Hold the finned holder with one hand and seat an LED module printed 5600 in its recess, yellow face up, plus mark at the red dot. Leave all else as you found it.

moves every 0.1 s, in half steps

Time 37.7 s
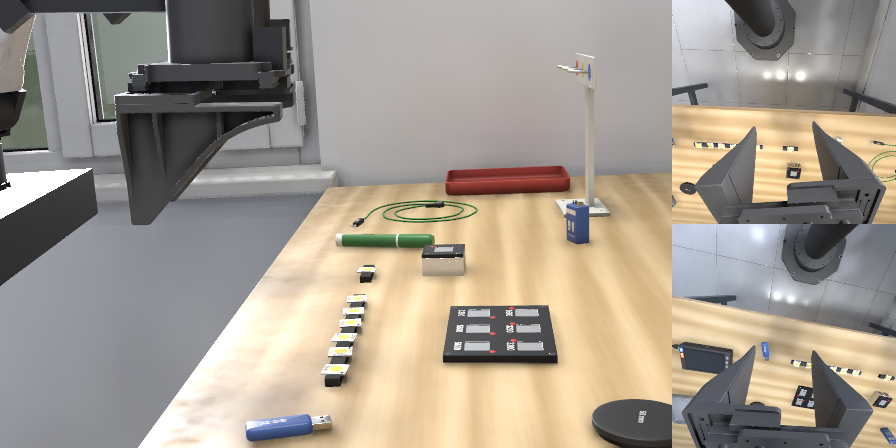C513 R465533404501600501501499600075 L462530484501600500501500600075

R500500500500500500460 L500500500500500500495
R502504504500496500460 L509504501499500497500
R508508510500490500471 L524510504500502496500
R516514515501482498500 L543518504499504490500
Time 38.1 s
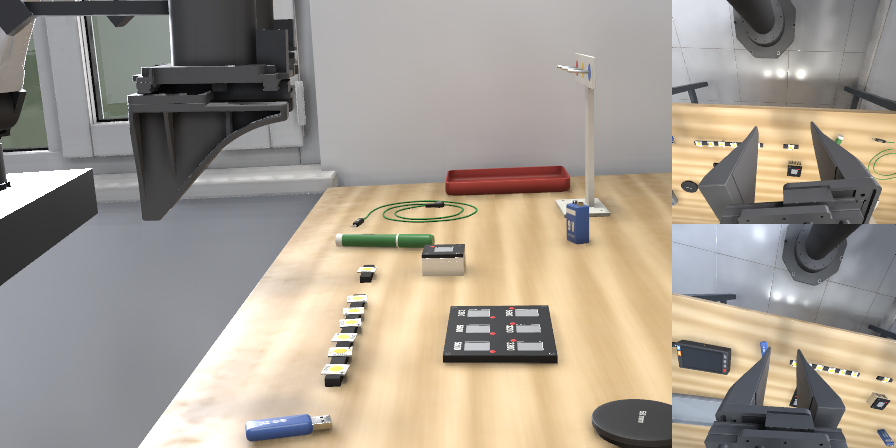C513 R466534405501600501497499600030 L464531485503600500502500600070

R525520521501474498500 L566526509501506484500
R529526526501468498500 L583532508500506478500
R532526528502464497500 L592534505500508478500
R533526531502460497500 L596538503499508476500
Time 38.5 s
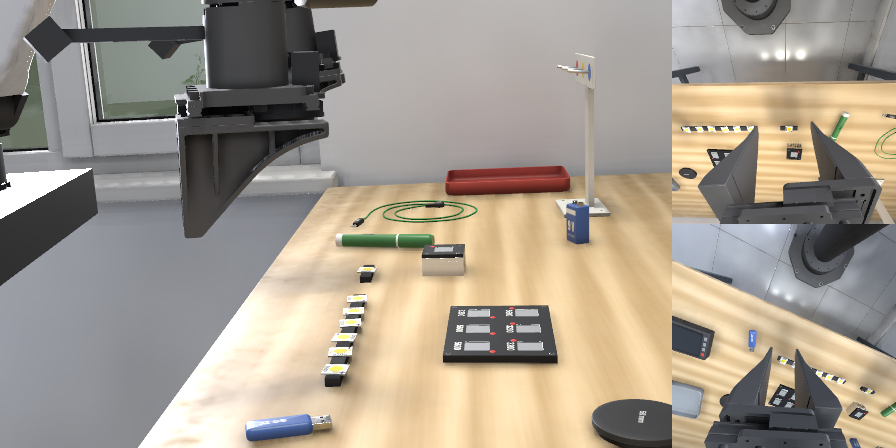C513 R471538410503600502475498597030 L480537486517599499507500600070

R533526531502460497500 L599540502500508474500
R531526530504462498500 L597538505499508476500
R530526531504462498500 L599538505499508476500
R532526532502460497500 L599538505499508476500
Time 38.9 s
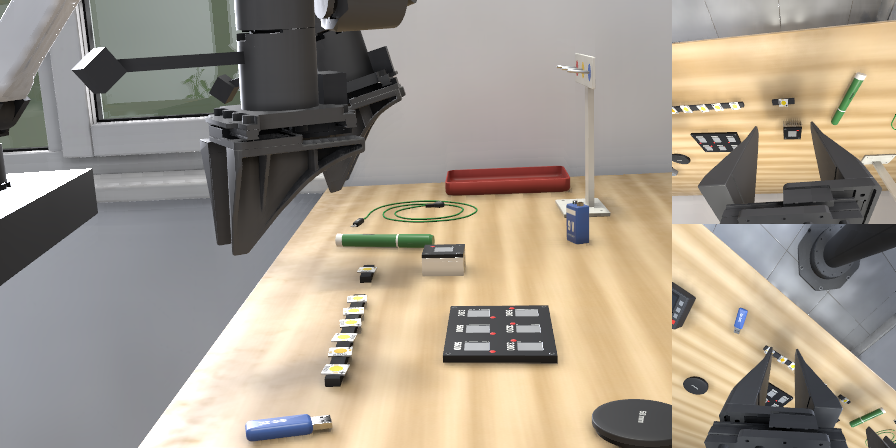C513 R477543415504600505451498587030 L499545487534594497512499599070

R530526531502460497500 L598538504501508477500
R530528531504460498500 L595540504501508477500
R528526530503462499500 L588540504500506478500
R528526530501462498500 L572534503499506483500
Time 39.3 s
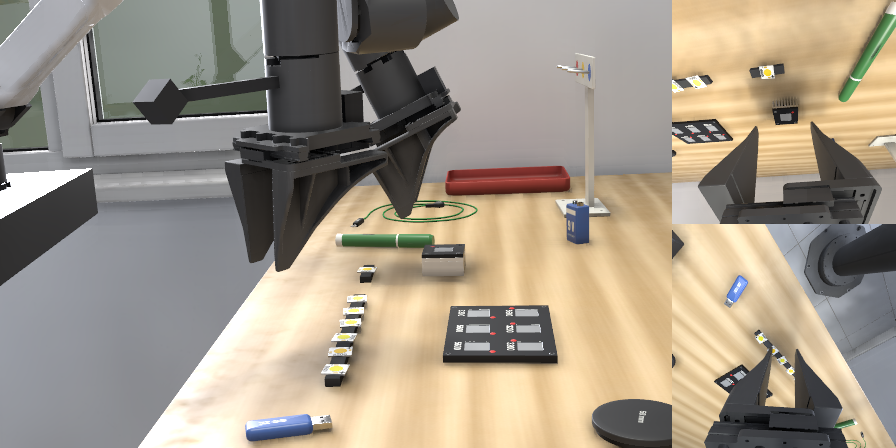C513 R483548421504600507429498571030 L517552487547588494517497599070

R528526530501462498500 L552524505501504487500
R528528530501460498500 L530516505501502491500
R528528530503460499500
R528528530503462499500
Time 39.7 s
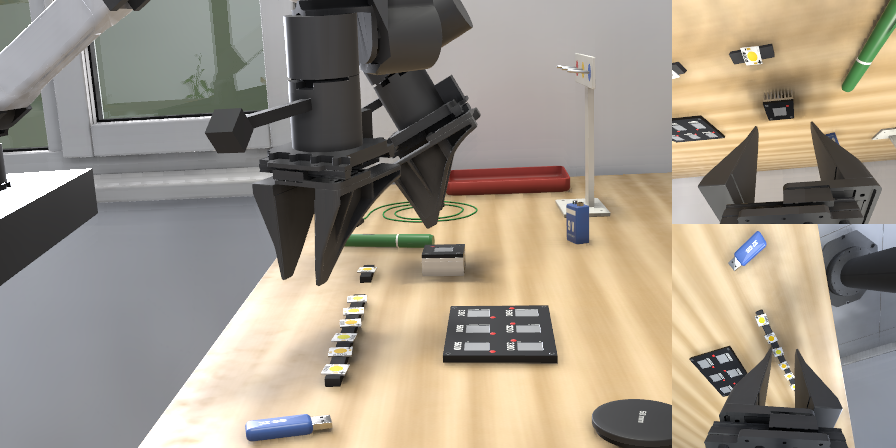C513 R489553427504599510413499549030 L522554487552585494518496598070

R528528530503462499500
R526526529501462498500
R524526525500464500500
R519524522500470500500
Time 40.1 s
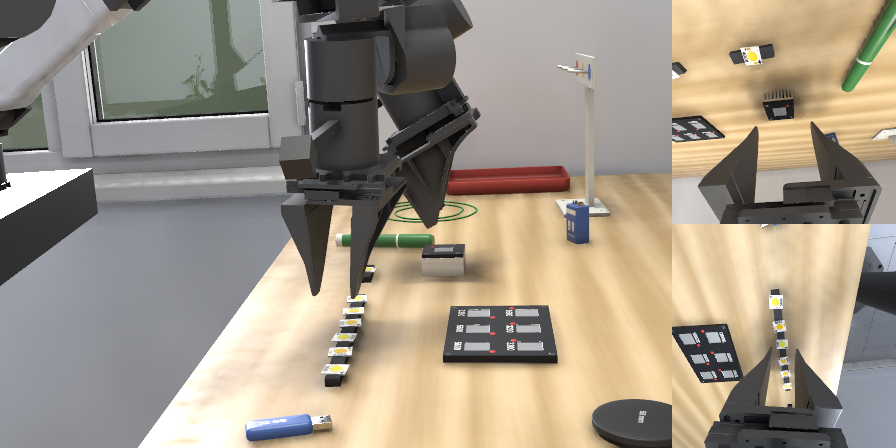C513 R495557432505599512404502527030 L522554487552585494518496598070

R510522514501478503500
R498516506500488504500
hold
R496502502
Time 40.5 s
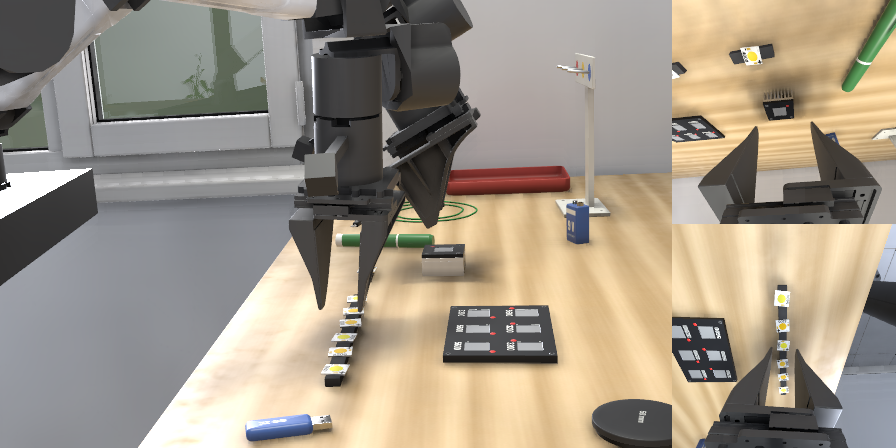C513 R496560433503599512402500520030 L522554487552585494518496598070

R500498504502498501500
hold
hold
R498500503500498500500 L502508501500500500492
R498500506501500498500 L500514500
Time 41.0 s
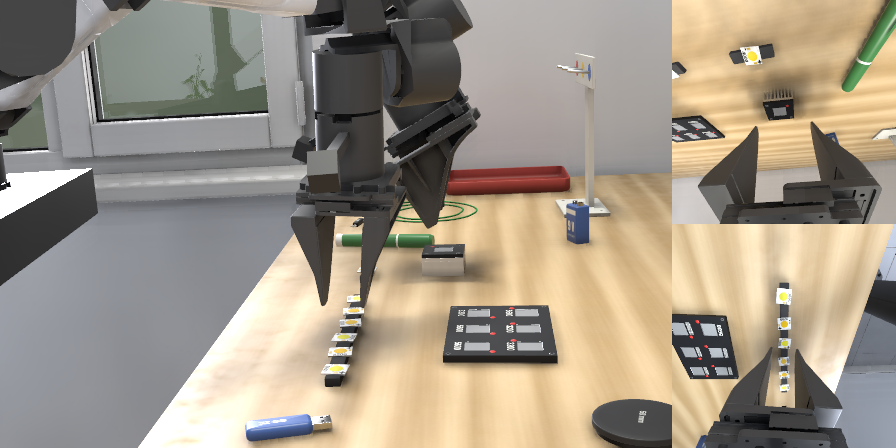C513 R496559434503599512402501520030 L522554487552585494518496598064

R501504510500502496500 L502524501501500503500
R503510514503502492500 L503536499501498503500
R505516515504500491500 L507542493500498500500
R506510513504500491500 L510542492
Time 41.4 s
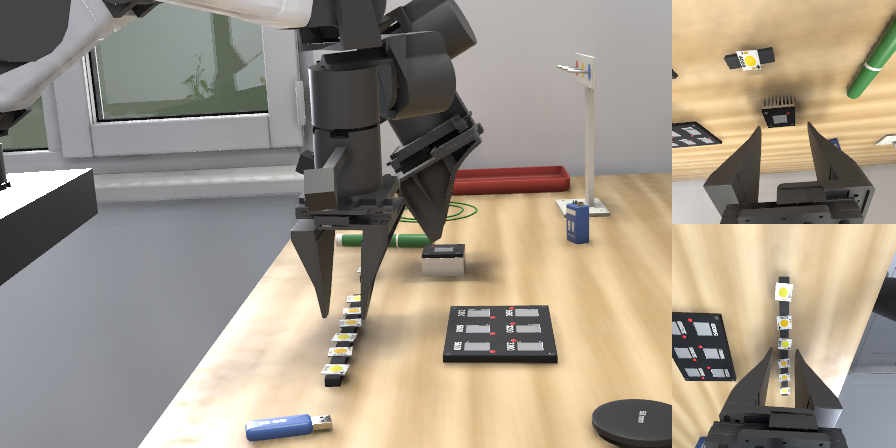C513 R496563435505599513402503520030 L523559486552585494518496598062

R508504513 L511538490499500497500
R506500509502502494500 L508532491499500497500
L507524493
hold
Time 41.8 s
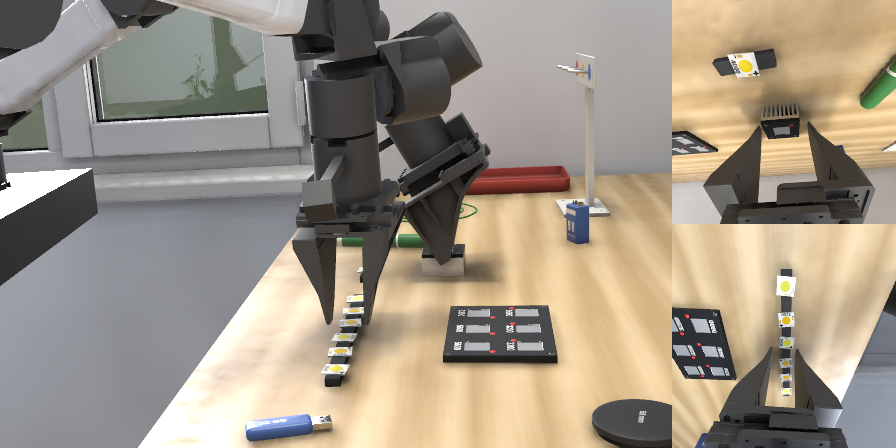C513 R497564437509599514402506521030 L525564485553584494518496598062

hold
R502496501
L499508497
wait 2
R498504499497500501500
R497512498
R498518496496500502500
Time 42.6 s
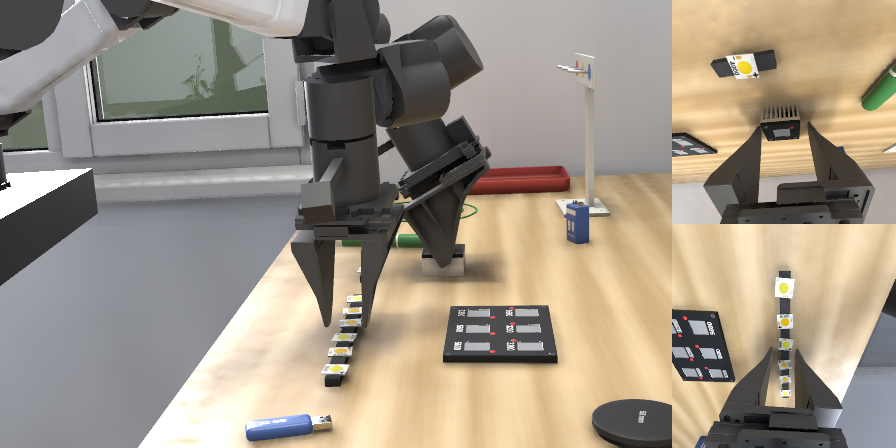C513 R496565437508599513402505521030 L525564485553585494518496598062

R496520495
R495518497
R495516497
R494514498496498502500
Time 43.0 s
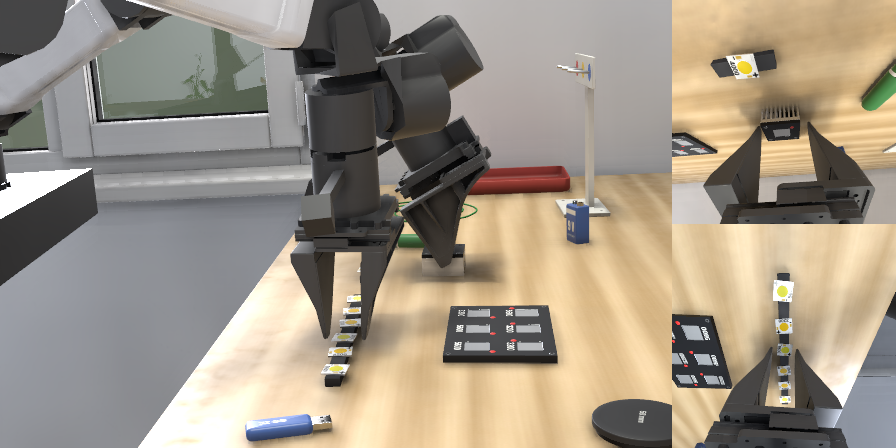C513 R496567436507599512402505521030 L525564485553585494518496598062

hold
hold
hold
hold
R501502498500500500497 L499508497500498500460
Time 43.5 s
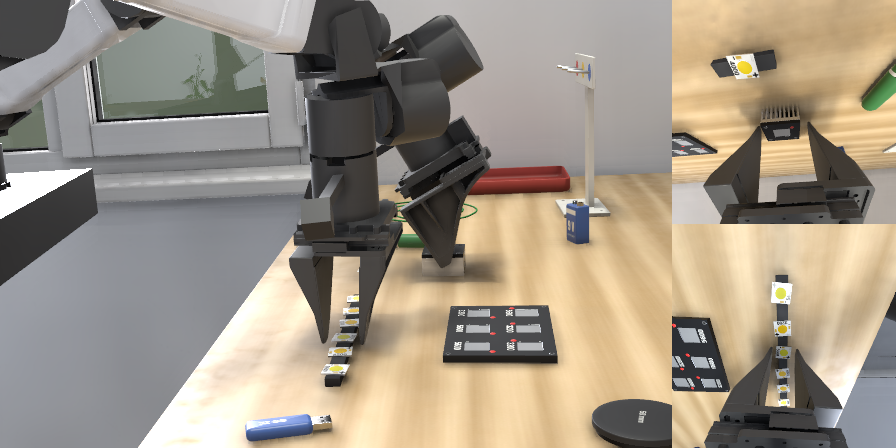C513 R496568436507599512402504521030 L525564485553584494517496598062

R501502498498500499496 L499508497500498500460
L498510499500500500460
R500504496500500500497 L497510498502500501490
L496510495502500501490
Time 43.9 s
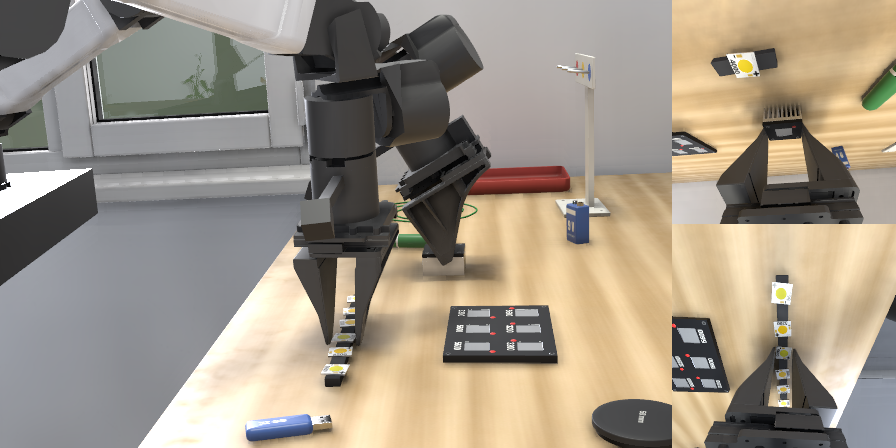C513 R496568435507599511402504521023 L525564485553584494517496598044

R499502502500500500497 L498510499500500500490
hold
R504496498500500500497 L496510495
R503496499
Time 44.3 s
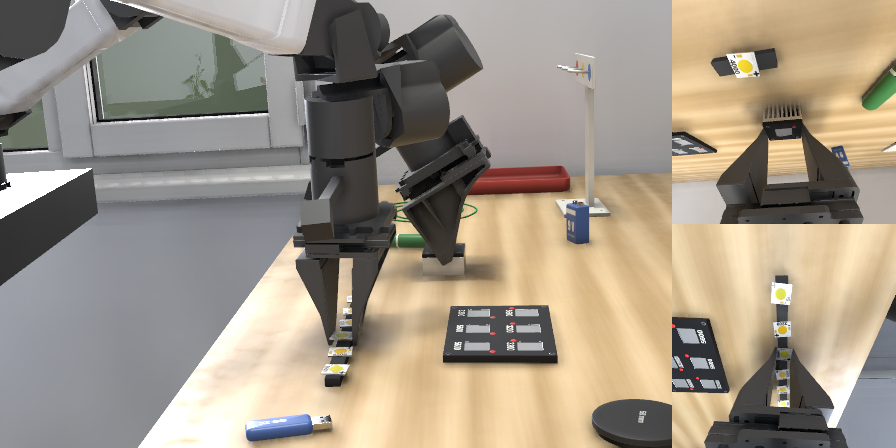C513 R496568435507599511402504521018 L525564485554584494517496598044

hold
R503494499 L497504498
R503484499501500498500 L498490496
R503472499 L494476494
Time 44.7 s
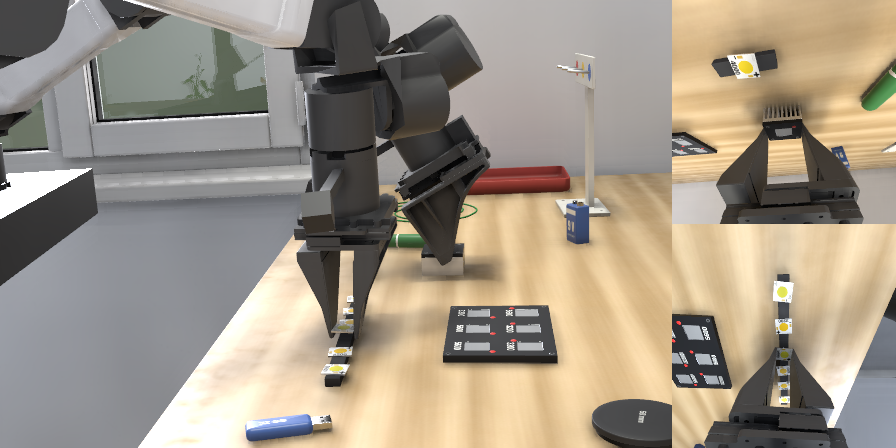C513 R496566435507599512402505521019 L524564485553585494517496598044

R502466494 L491464492
R501460487501498498500 L486452481499498497500
R506456476502496497500 L478444467497496493500
R506456458502492497500 L465446451497496493500
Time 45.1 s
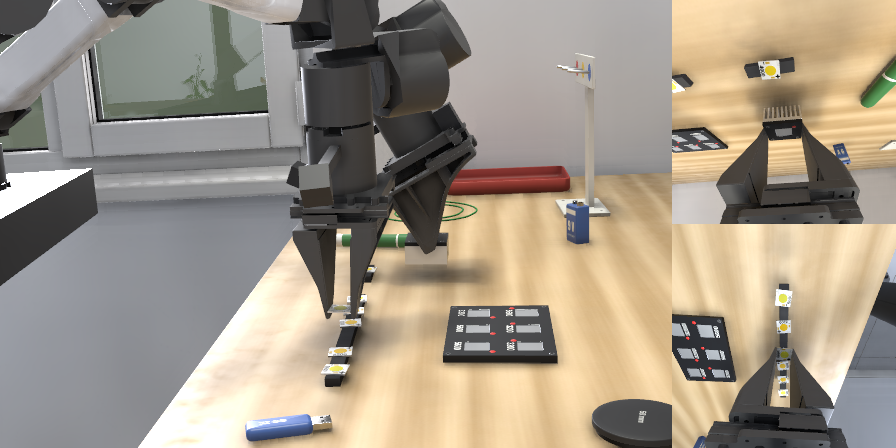C513 R496560432507599512402505519019 L519559481552585495516496599044

R503462440504488498500 L448460440497494493500
R498470425504484498500 L435476434497492493500
R497474417504484498500 L426486433496492495500
R496478419503484499500 L426488431498490496500
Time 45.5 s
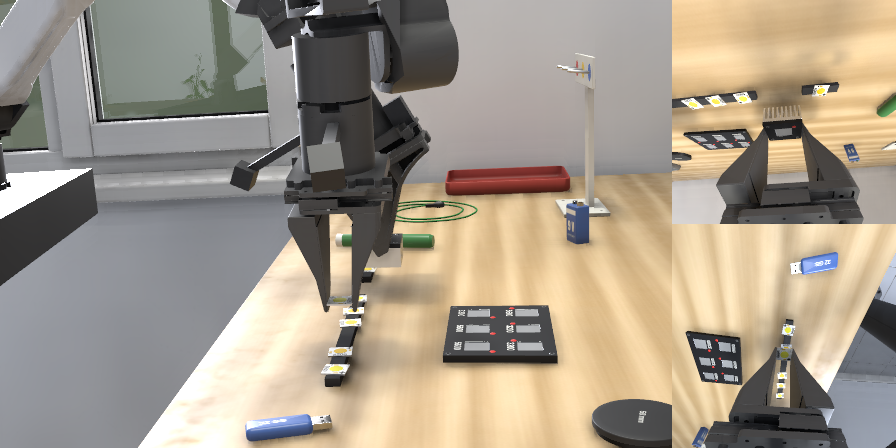C513 R496555416506599514401505509019 L505557468553585496511497599044

R497478424503484499500 L427488429498490496500
R500480441504486498500 L431486427498492496500
R499484457504490498500 L432484428496492495500
R500488474501494498500 L436490433496492495500
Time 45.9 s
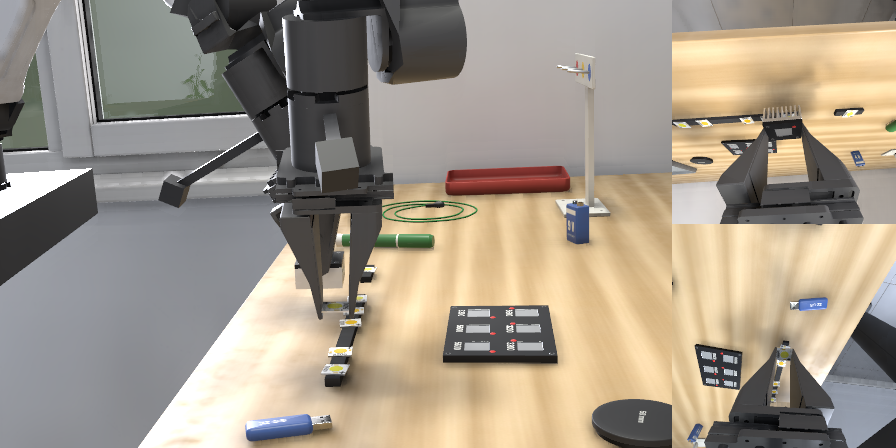C513 R495553405504599515400504501019 L490557454553585499505498600044

L442504443499494497500
R502492497 L457516456499494497500
L473520468
L484524480
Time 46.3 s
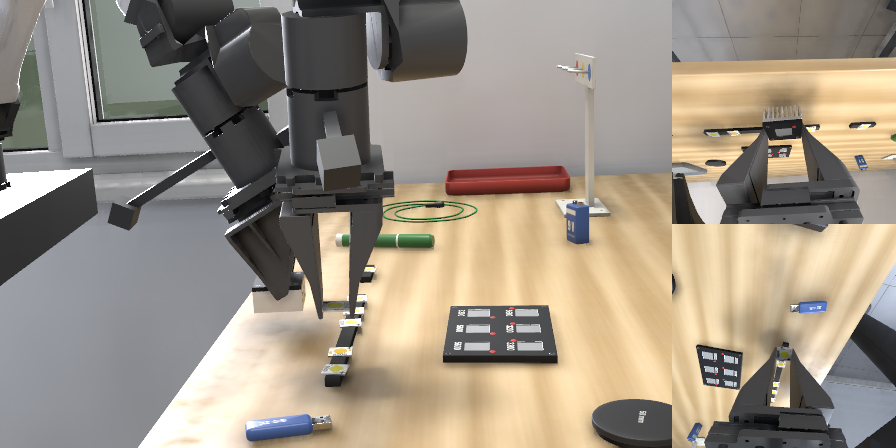C513 R495552404504599515400504500019 L482559445554584500502499600044

L493524488
L499518497
L503510499
hold
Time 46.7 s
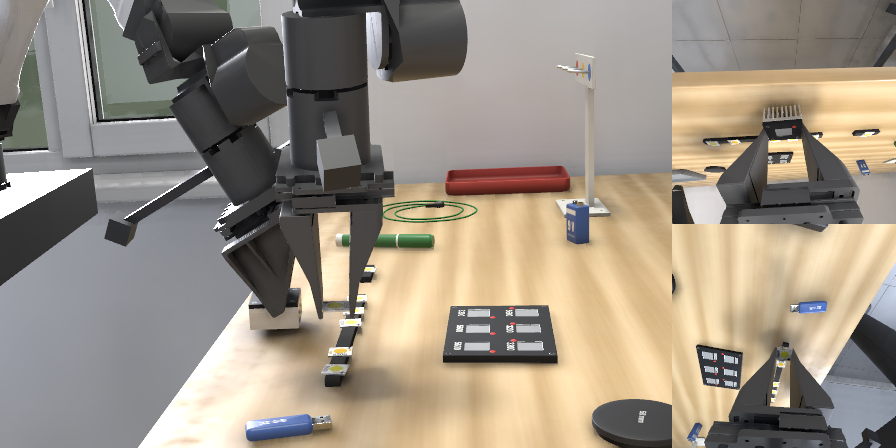C513 R495552404504599515400504500019 L481563445553585500502498600044

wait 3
L505500496498500496500
L506500494494498494500
L506500494
L506498494496500495520
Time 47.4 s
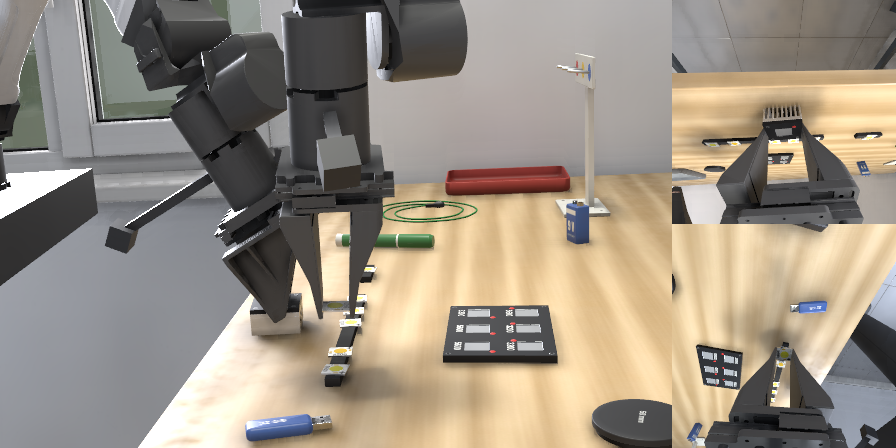C513 R495552404504599515400504500019 L482564445554584500501499600044

hold
hold
hold
L501494498498500496500
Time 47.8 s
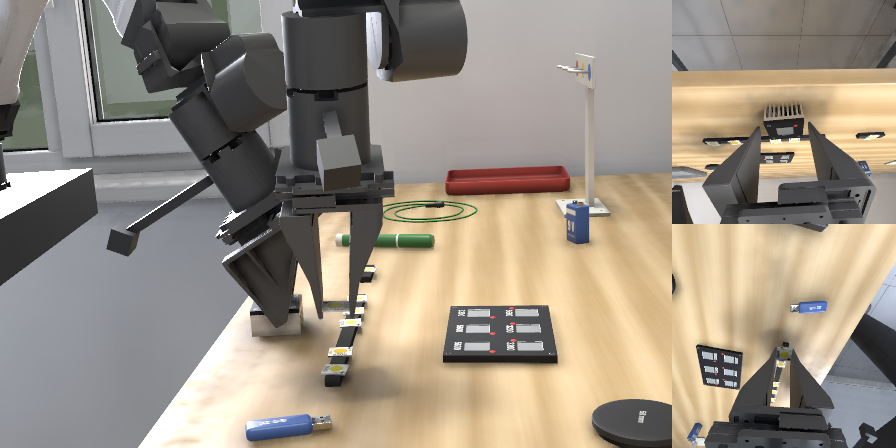C513 R495552404504599515400504500019 L482564444555583498502501600064

L501492498497500493500
L500492500498500489500
L497490498499500480500
L492490497500500471500
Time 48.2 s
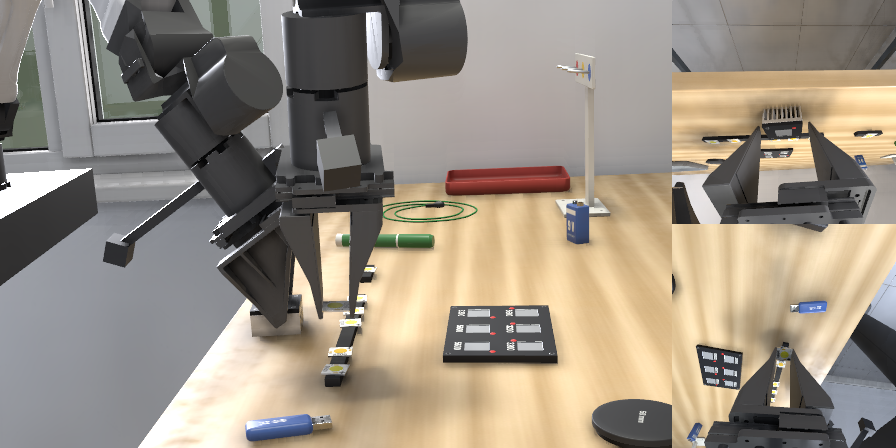C513 R495552404504599515400504500019 L481563444563578498502501600064

L491490499500500467500
R501494503 L491490499500500464500
R499498513 L490490501498500463500
R495504526 L490492501496498462500
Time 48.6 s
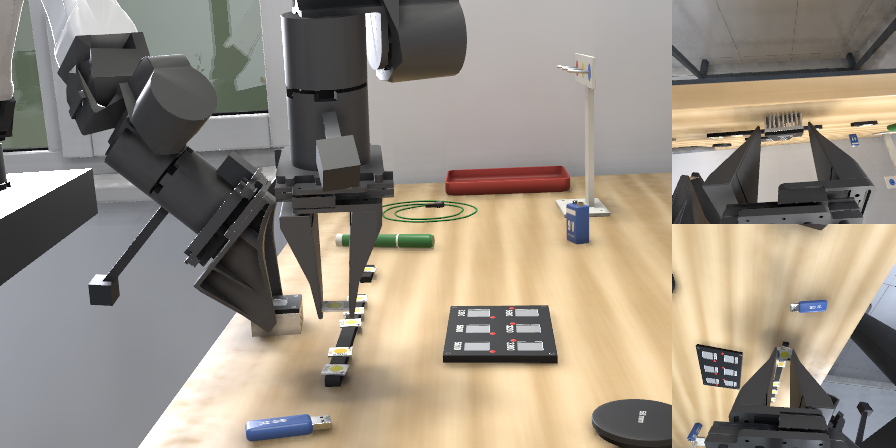C513 R495553405505599515400505500019 L479563445579561499502500600064

R491508547 L490496501498498463500
R486508565498500499500 L490498501500500464500
R484512576 L492502502500500464500
R482514579497500501500 L492508505498498466500
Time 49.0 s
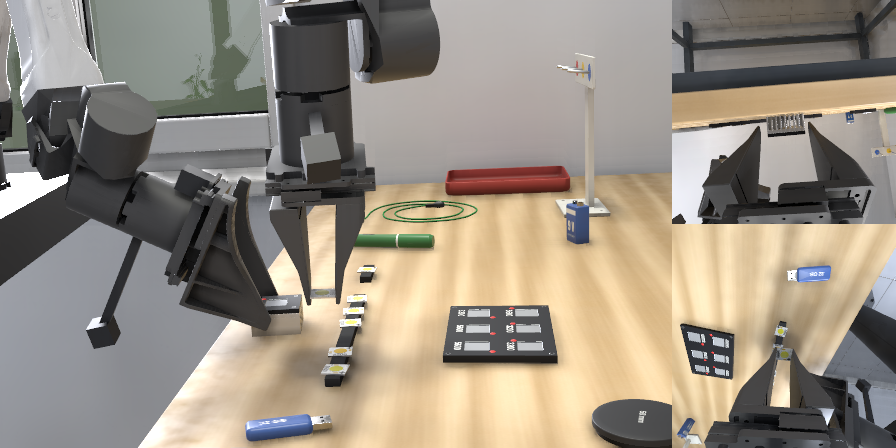C513 R492554419505599515400505500019 L477563445592539499501501600064

R480516575497500501500 L491510506500498467500
R477516576496500502500 L490508505500498467500
R476514577 L490506505500498467500
R478512579496500500500 L492506505500500471500
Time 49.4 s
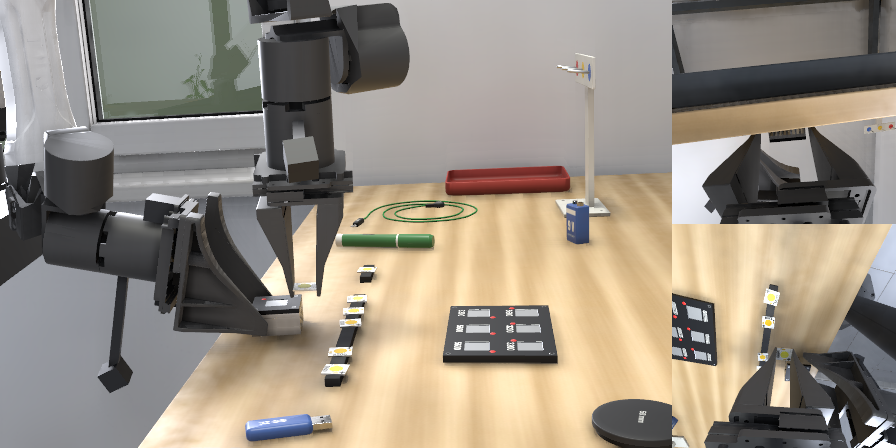C513 R487556434504599513400504500019 L476563445599517500500502600064

R479512577 L495506504500500478500
R480514571 L496504502498498484500
R485512552
R488510533 L498502499499500497500
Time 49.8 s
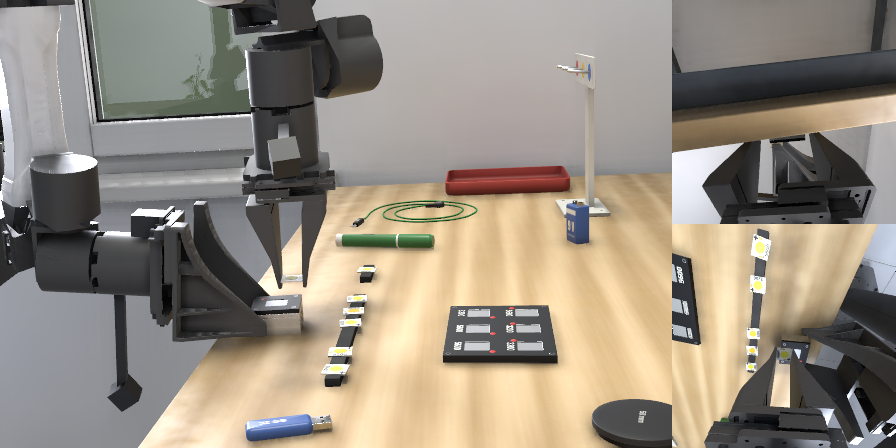C513 R484558446505599512400505500019 L475564446600508500499502600064

R491506518497500501500 L498502499
hold
hold
L498504499502500501460
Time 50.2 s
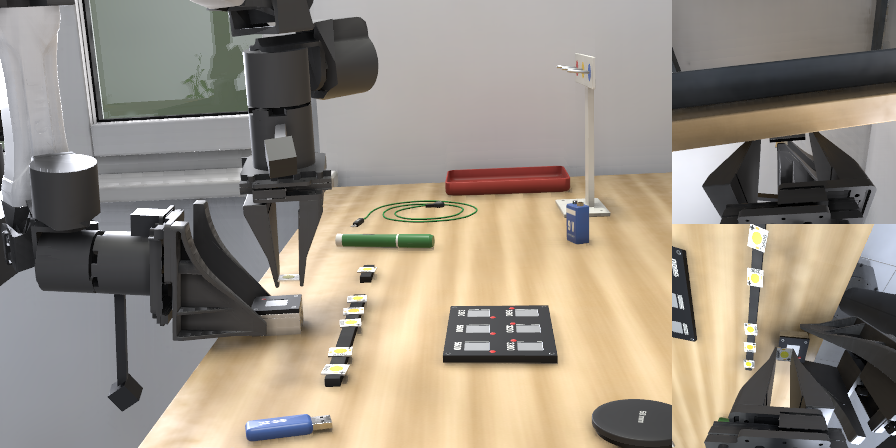C513 R483558448505599512400505500019 L475563446600508500499503600064

L498504499502500501460
L497504501500500500460
L498504499500500500490
L498502499500500500490
L497502498500502500490
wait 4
R497502501498500499500
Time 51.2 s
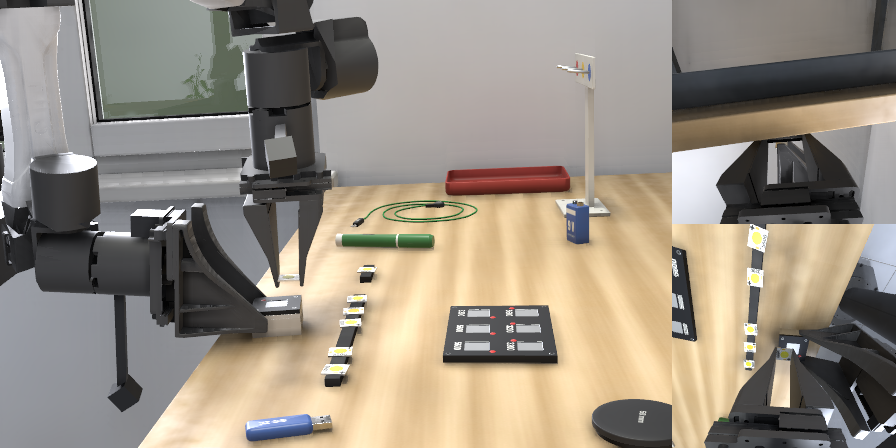C513 R483558448505599512400505500019 L475564446600508500499503600044

R495502504499500497500
R488508507499500497500
R486508510499498494500
R488502511
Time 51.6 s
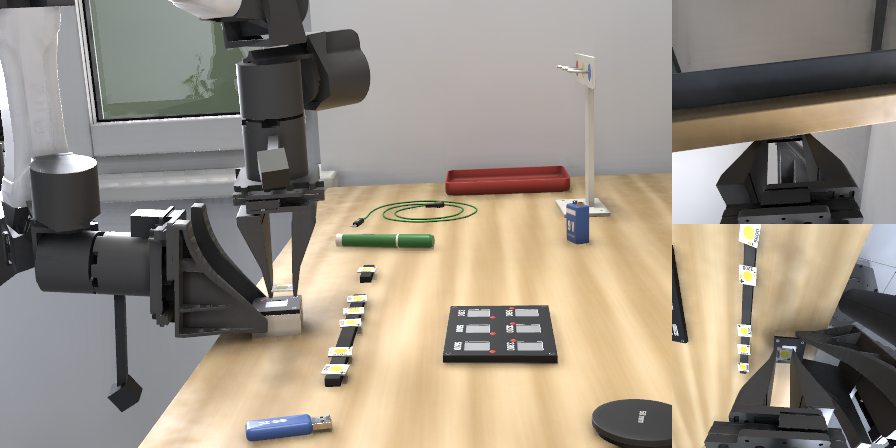C513 R481561449506599511400506499019 L475564446600508500499503600044

R495496508
R501494506
R502494504500500496500
hold
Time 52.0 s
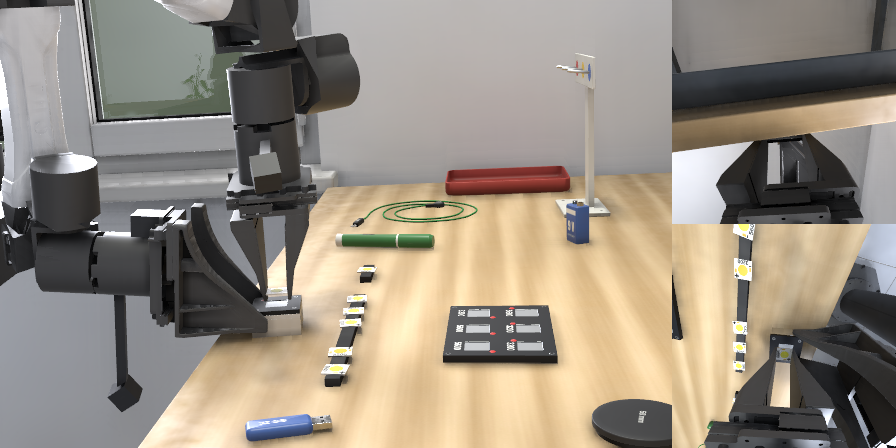C513 R480561450508599511400508498019 L475564446600508500499503600044

hold
hold
R502496501
R501500503502500497500
R500500504
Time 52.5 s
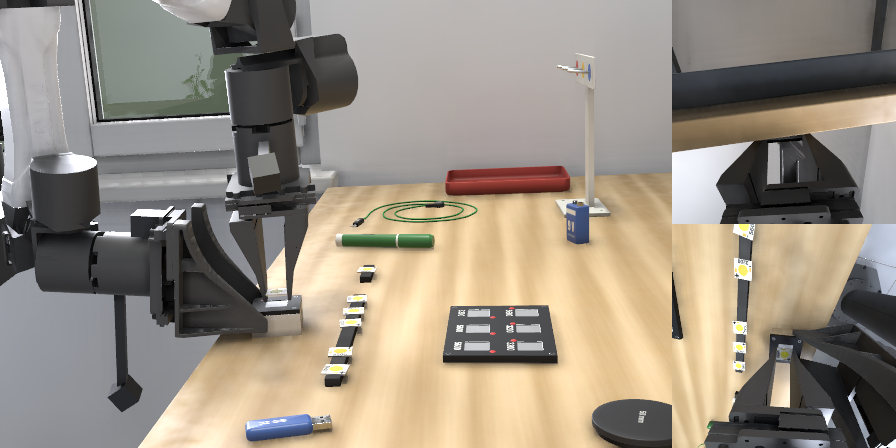C513 R480562450508599512400508498019 L475564446600508500499503600044

R500500500
R501496503500498496500
hold
hold
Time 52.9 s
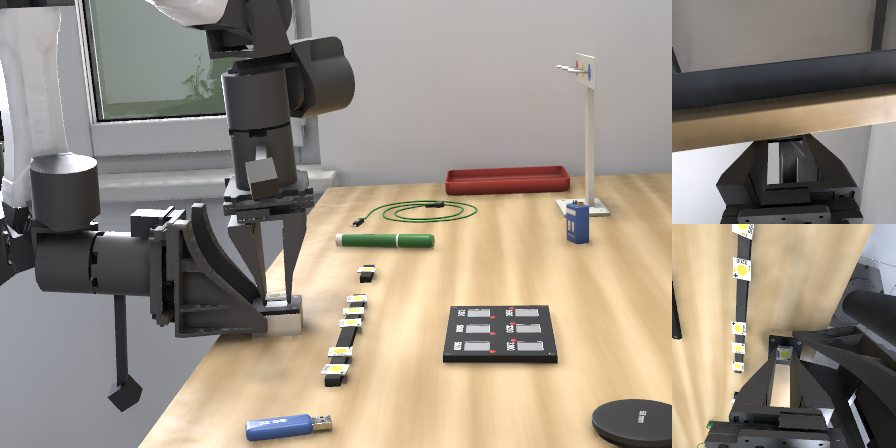C513 R480562450509599512400510497019 L475564446600508500499503600044

hold
hold
R501496503501500498505
hold
hold
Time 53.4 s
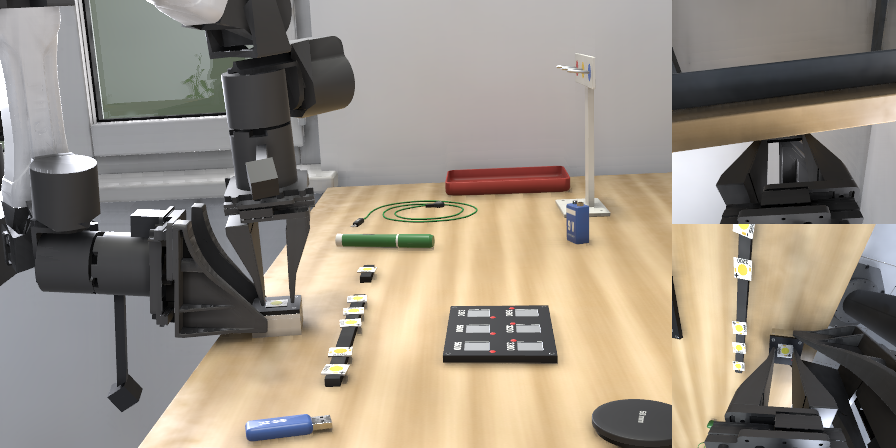C513 R480562450509599512400510498024 L475564446600508500499503600044

hold
R499496502500500500500
R497494505501500503500
R495492508500502504500
R499490509
R498496506501500503500
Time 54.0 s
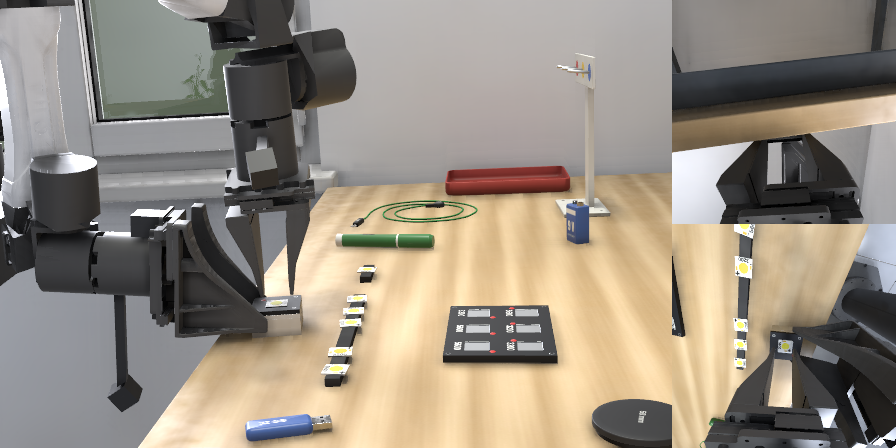C513 R480560451508599512400508499024 L475564446600508500499503600044

hold
hold
hold
R494506501499500502497
R494506501499500502496
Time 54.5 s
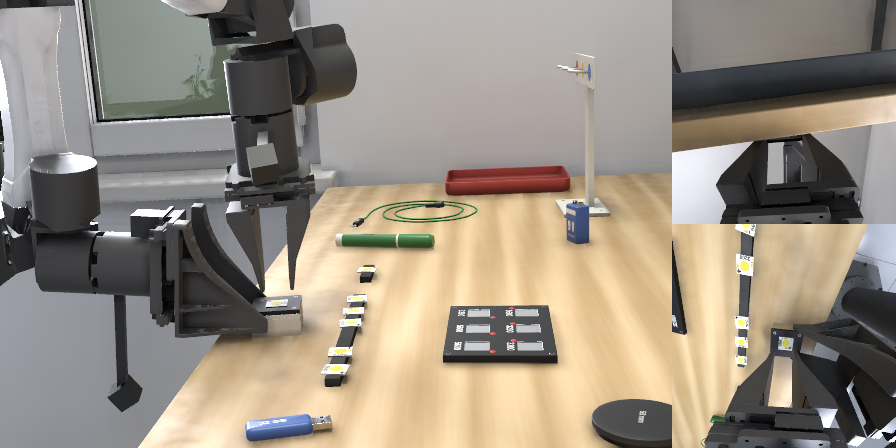C513 R480560451508599512400508499021 L475564446600508500499503600044

hold
R494508501500500504497
hold
R495506504499500502497
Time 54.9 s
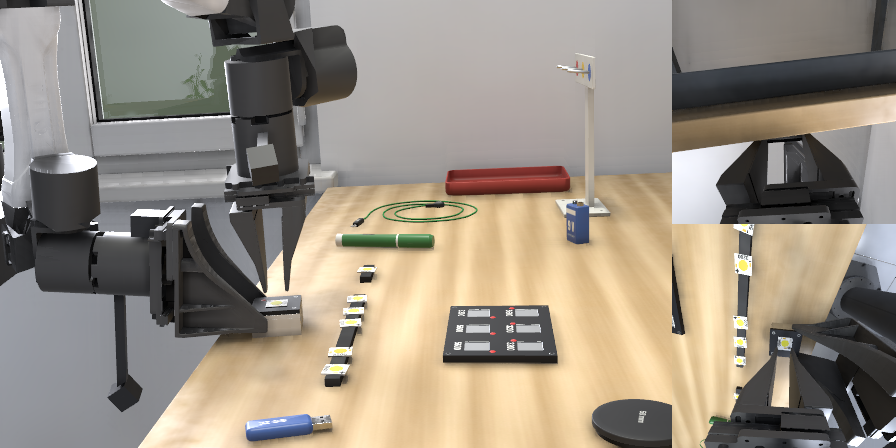C513 R480560451507599512400507499017 L475564446600508500499503600044

hold
R497504501
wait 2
R498510499
R500516496
R500520496
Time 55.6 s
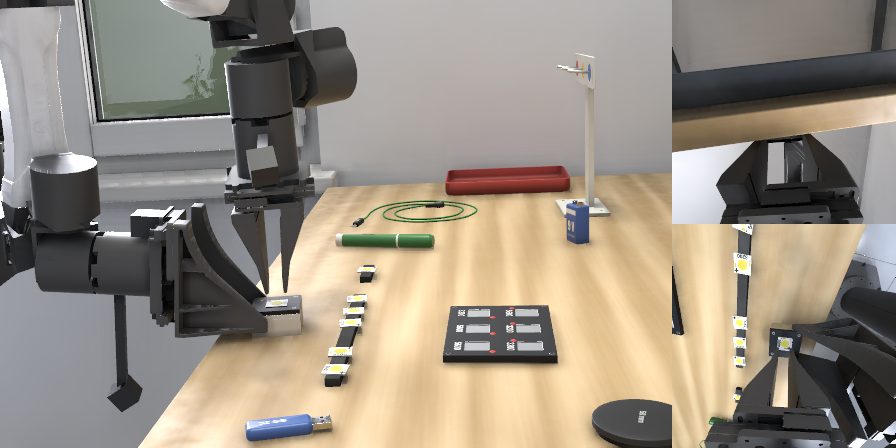C513 R480561451507599512400507499014 L475564446600508500499503600044

R500522493
R501522491497500501500
R500518493
R498514499
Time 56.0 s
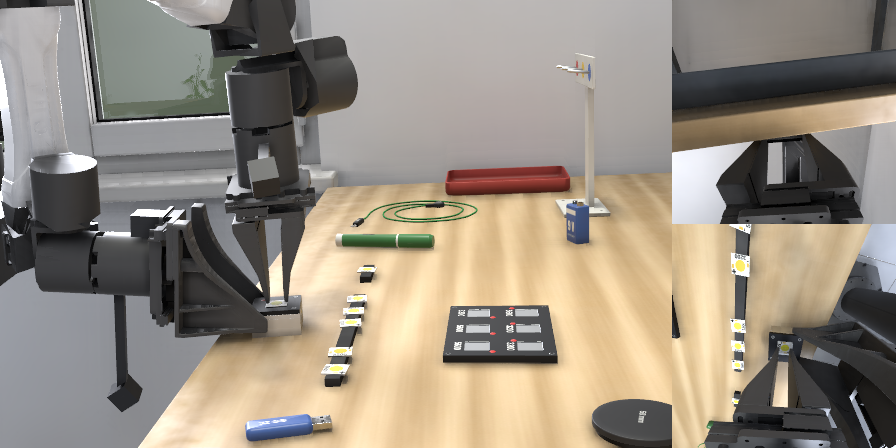C513 R480563451507599512400508499014 L475564446600508500499503600044

R498512503
R498512503
R497512508
R496512509
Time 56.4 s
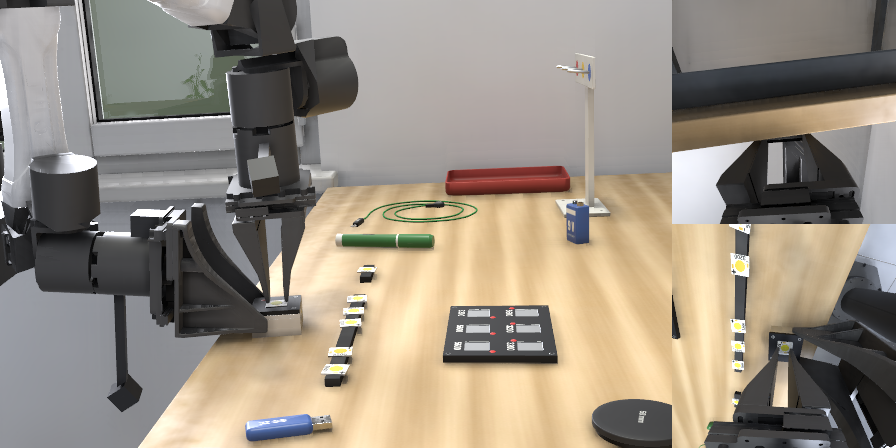C513 R480562451507599511400507499014 L475564446600508500499503600044

R495512511
hold
hold
hold
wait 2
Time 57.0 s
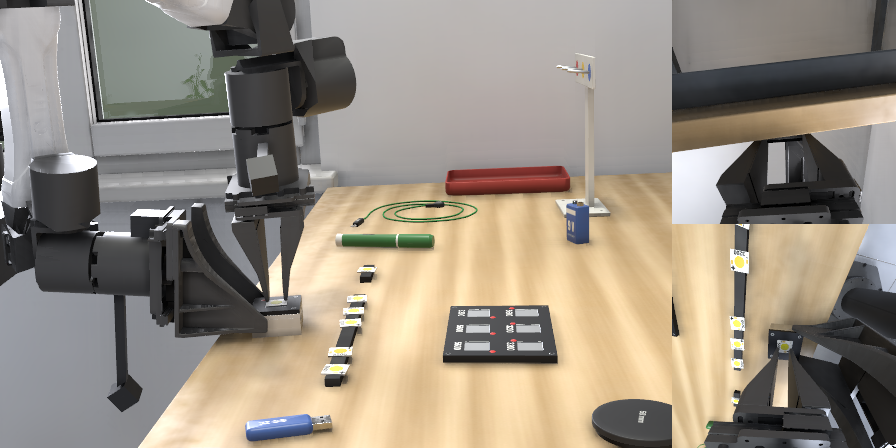C513 R480562452508599511400508499014 L475564446600508500499503600044

R496510507
R493508507
R495506508502500501500
R496504507503500499500
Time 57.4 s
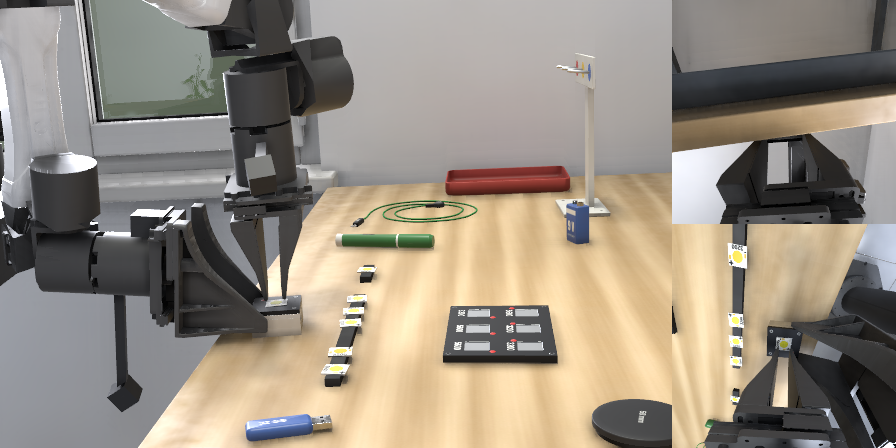C513 R479562453508599512400508499014 L475564446600508500499503600044

hold
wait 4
R497500501
R500494500
R500490500
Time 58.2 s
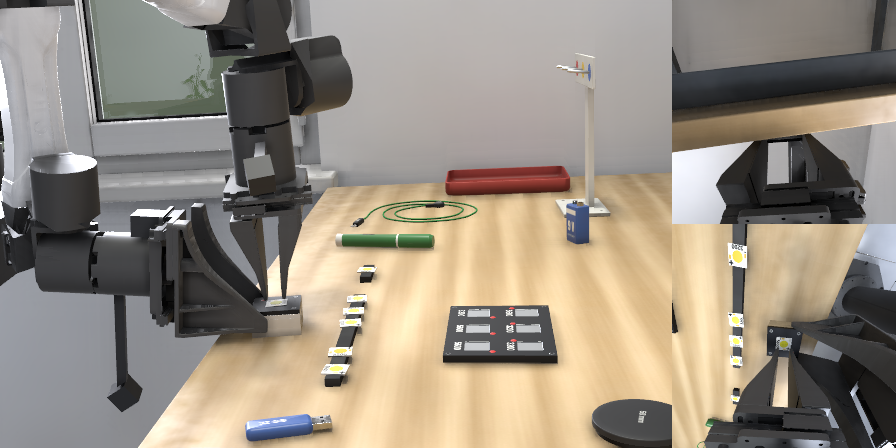C513 R480562453508599512400508499014 L475564446600508500499503600044

R504484500
R506484499
R506490494
R504506491
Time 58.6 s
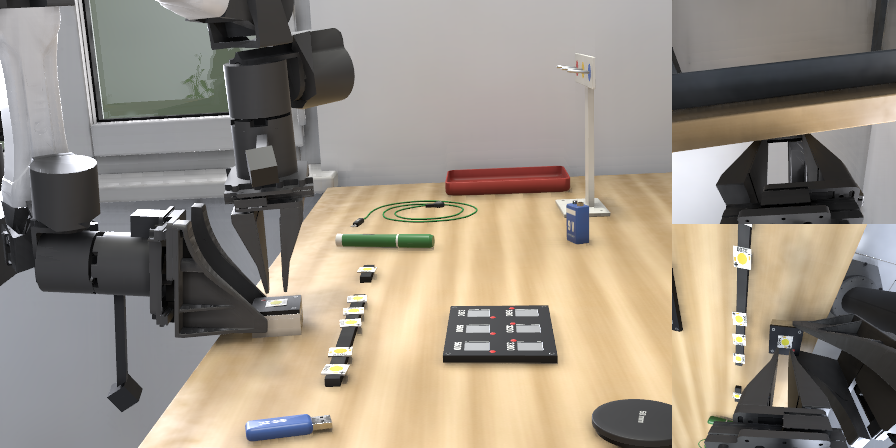C513 R480561452508599512400508499014 L475564446600508500499503600044

R500516488501500503500
R500516493501500503500
R501512498
R503512499500500500500
R503514499
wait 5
R500508504
R496504509503500499500
R497504508
R495506508
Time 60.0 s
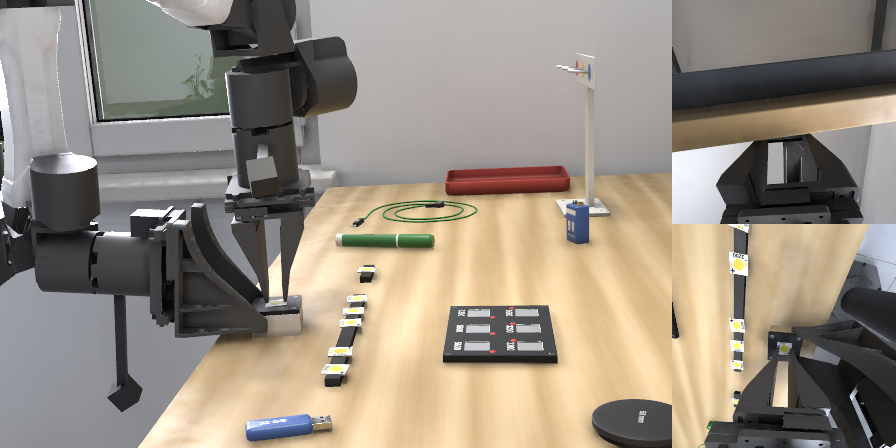C513 R480562451507599512400507499014 L475564446600508500499503600044

R492506509
R491506511
hold
hold
